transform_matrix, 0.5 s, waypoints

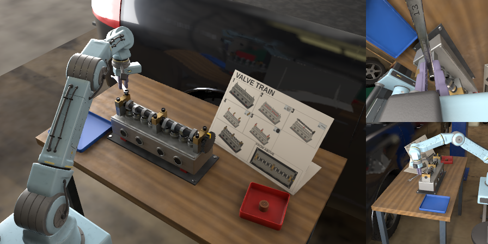R 639 238 196, -13 -2 -99, 87 -49 -11, 12. Base. Camera -224 -666 1030, 63 44 -64, 57 -82 0
matrix: 0.480 0.867 -0.131 0.639 0.874 -0.486 -0.016 0.238 -0.077 -0.107 -0.991 0.196; gripper: 0.012
base: 0.000 0.000 0.000

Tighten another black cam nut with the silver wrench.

matrix: 0.487 0.872 -0.043 0.639 0.873 -0.486 0.037 0.237 0.011 -0.056 -0.998 0.190; gripper: 0.000
